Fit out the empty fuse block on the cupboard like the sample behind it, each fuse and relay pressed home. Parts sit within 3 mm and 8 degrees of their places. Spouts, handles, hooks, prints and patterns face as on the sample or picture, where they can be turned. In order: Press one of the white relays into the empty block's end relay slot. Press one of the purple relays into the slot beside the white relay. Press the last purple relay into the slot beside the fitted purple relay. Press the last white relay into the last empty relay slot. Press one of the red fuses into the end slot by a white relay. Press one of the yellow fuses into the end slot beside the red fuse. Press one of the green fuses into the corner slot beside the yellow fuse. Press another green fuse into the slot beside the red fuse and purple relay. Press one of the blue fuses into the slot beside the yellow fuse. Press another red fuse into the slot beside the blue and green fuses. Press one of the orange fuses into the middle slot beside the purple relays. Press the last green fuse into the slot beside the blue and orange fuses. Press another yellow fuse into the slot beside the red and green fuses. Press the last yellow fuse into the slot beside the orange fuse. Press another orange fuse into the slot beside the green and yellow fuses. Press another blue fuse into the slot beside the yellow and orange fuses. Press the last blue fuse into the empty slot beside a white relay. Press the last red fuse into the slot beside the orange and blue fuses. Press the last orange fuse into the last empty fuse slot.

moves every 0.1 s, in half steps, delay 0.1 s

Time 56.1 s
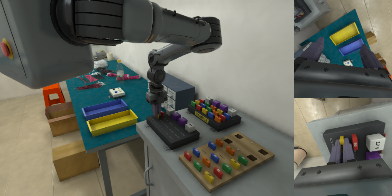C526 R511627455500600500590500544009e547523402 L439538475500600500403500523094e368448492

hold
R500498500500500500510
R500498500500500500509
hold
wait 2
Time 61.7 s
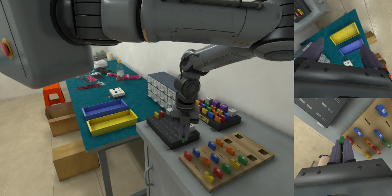C526 R532616397500600500593500463009e564513343 L440538475500600500403500523094e368448492

R461498577500600500500e506508595
R461496577502600500500
R463496579500598500500
R463498579500598500500
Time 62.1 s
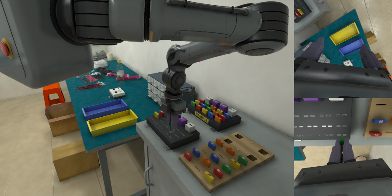C526 R523615415500600500543500410009e563517364 L440538475500600500403500523094e368448492

R461498579500600500500e482500595
R461496577500598500500e477492594
R463494579500598500500e474486589
R461498577500598500500e469492584
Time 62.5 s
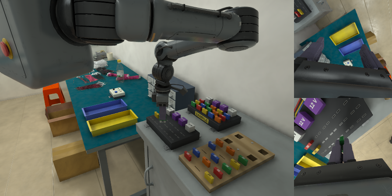C526 R515614432500600500470500405009e558516384 L440538475500600500403500523094e368448492

R462502575500590500500e463506577
R464512572500576500500e461504571
R473524558500560500500e465508558
R482534537500542500500
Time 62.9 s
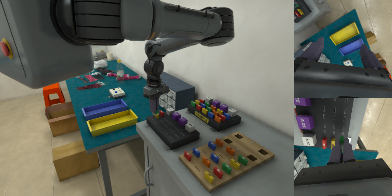C526 R507616448500600500419500441009e550517400 L440538475500600500403500523094e368448492

R490536517502526500500
R498526507502512500500
R500514502
hold
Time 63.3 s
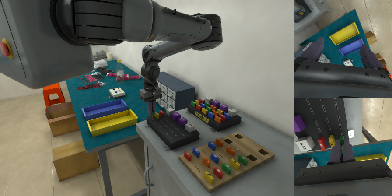C526 R505623452500600500410500455009e547522402 L440538475500600500403500523094e368448492

R500500500500500500500
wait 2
R500502500
R500506500
R500508498
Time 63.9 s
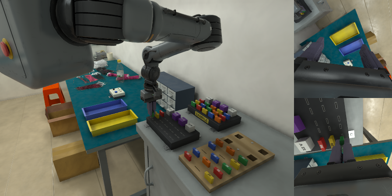C526 R505623452500600500410500455009e547522402 L440538475500600500403500523094e368448492

R500512498
R500518500
R500524500
R500526500
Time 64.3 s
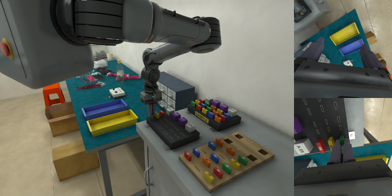C526 R505626452500600500410500455009e547524402 L440538475500600500403500523094e368448492

R500526500
hold
hold
R500508500
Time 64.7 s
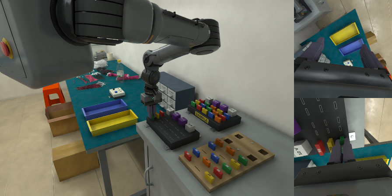C526 R505627452500600500411500455009e546524402 L440538475500600500403500523094e368448492

R500500500
R500498500
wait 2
R500498500500500500510
R500498500500500500509
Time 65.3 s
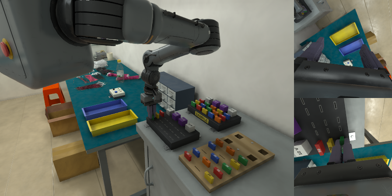C526 R505627452500600500410500456009e546525402 L440538475500600500403500523094e368448492

hold
hold
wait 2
R500498500
R500490500
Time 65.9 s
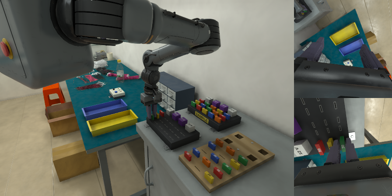C526 R505627452500600500410500455018e546524402 L440538475500600500403500523094e368448492

R501478498
R510464491
R521456483e522468478
R543466463e533470457
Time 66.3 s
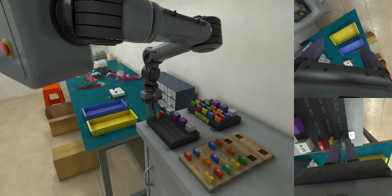C526 R506621451500600500410500455018e549520399 L440538475500600500403500523094e368448492

R561480446e543476432
R570494434e544486417
R574500433e539484415
R576504430
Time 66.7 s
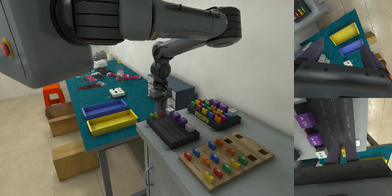C526 R518617441500600500410500456018e557516387 L440538475500600500403500523094e368448492

R576502430
R576504430
R576504432
R576502432
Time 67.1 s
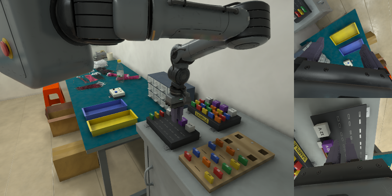C526 R537618423500600500410500455018e564513362 L440538475500600500403500523094e368448492

R576502430e505484417
R574504431
R574502433
R576502432
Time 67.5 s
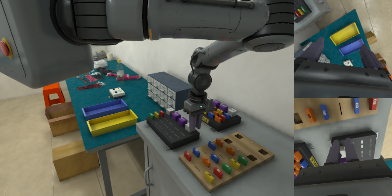C526 R554618408500600500411500455018e564511344 L440538475500600500403500523094e368448492

R576504432
R576504430
R574502431
R576504432
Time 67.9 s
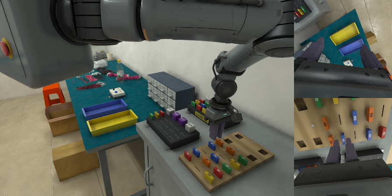C526 R571619393500600500410500455018e561510330 L440538475500600500403500523094e368448492

R573510435e490496467
R559524447e494498483
R544536461e500506500
R523546478
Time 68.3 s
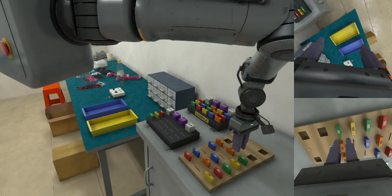C526 R584622381500600500410500455018e560510326 L440538475500600500403500523094e368448492

R508546492
R500536500
R500522500
R500510500
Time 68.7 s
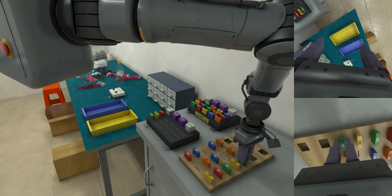C526 R587632378500600500410500455018e561513329 L440538475500600500403500523094e368448492

hold
hold
hold
R500498500500500500482
hold
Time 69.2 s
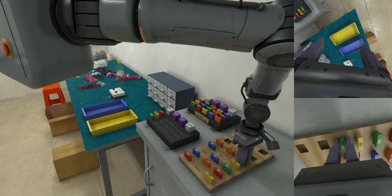C526 R587632378500600500410500455018e561513329 L440538475500600500403500523094e368448492

hold
hold
hold
hold
R500494502
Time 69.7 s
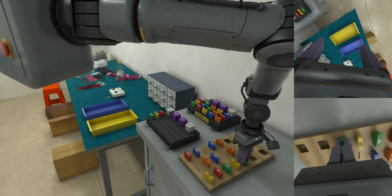C526 R587632378500600500410500455009e561513329 L440538475500600500403500523094e368448492

R500482502
R497462505500496500500
R490440511500490500500
R476438528500476502500
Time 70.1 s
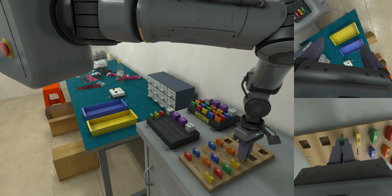C526 R586624380500600500412500452009e560511326 L440538475500600500403500523094e368448492

R456452548500458502500
R440468566500438500500e511486530
R433484574500418500500e516486552
R432494578500406500500
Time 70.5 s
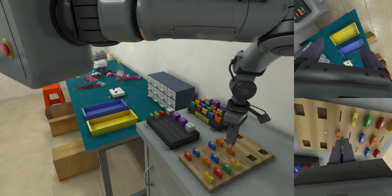C526 R576616391500600500436500423009e561508328 L440538475500600500403500523094e368448492

R432498576500398500500
R429498575500396500500
R430498576500394500500
R430498576500394502500e506488585
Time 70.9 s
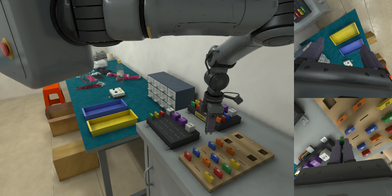C526 R559616409500600500519500402009e564507348 L440538475500600500403500523094e368448492

R430496576500394502500
R434494576502396500500
R432496576500394500500
R430498576500394500500e483484601
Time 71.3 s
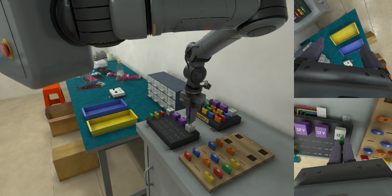C526 R543615426500600500584500446009e563505368 L440538475500600500403500523094e368448491

R430498578500396500500
R434500576500402500500
R435508573500412500500
R447520560500428500500
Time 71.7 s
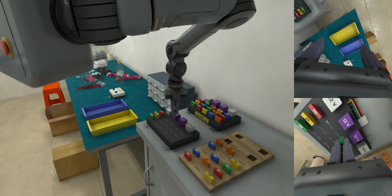C526 R528615443500600500598500518009e556503390 L440538475500600500403500523094e368448492

R464534539500448502500
R482538519502468501500e487532524
R495528505502486500500e497532505
R500514500500496500500e500520500
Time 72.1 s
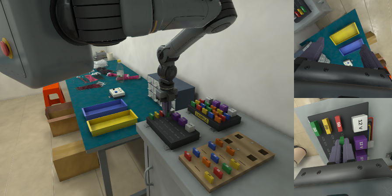C526 R523622449500600500590500544009e552507397 L440538475500600500403500523094e368448492

R502504500
hold
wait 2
R500502500
R500504500
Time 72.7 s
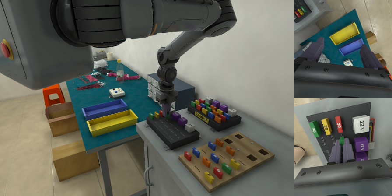C526 R523623448500600500590500544009e552509397 L440538475500600500403500523094e368448491

R500508500
R500512500
R500520500
R500526500
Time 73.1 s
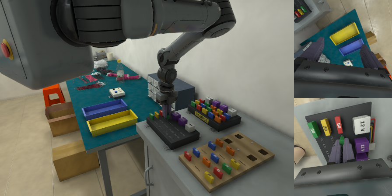C526 R523625449500600500590500544009e552511398 L440538475500600500403500523094e368448491

R500526500
R500528498
hold
hold
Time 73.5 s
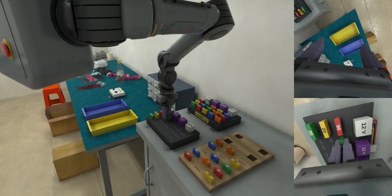C526 R523627449500600500590501544009e552512398 L440538475500600500403500523094e368448491

R500510498
R500502498
hold
R500500498
hold
